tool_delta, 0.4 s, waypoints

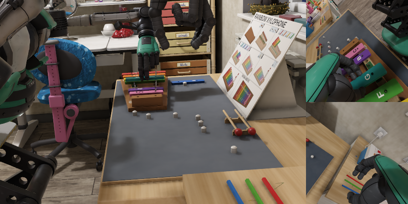R 41 104 680, 0 100 0, 100 0 5, 36, tips 15 21 124, 24 73 125, 6 72 125, -10 40 66, -21 39 60. L -47 325 1374, 0 100 -2, -1 2 100, 23, tips 16 -28 124, 24 -66 125, 6 -66 125, -10 -43 56, -22 -42 51. Camera 403, -2 29 96, 100 5 0

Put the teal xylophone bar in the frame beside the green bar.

R500500500t500501500i500499500m500500500r500500500l500500500 L500500511501500500485t501488497i499506499m500507497r500500500l500500500
